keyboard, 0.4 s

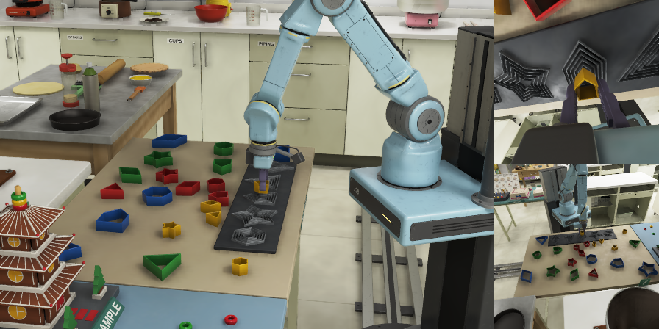R 43 672 1611, 0 100 -1, 15 1 99, 28. Base. Camera 1527, 0 36 93, 100 0 0

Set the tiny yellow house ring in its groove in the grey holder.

> a1 f21 x4
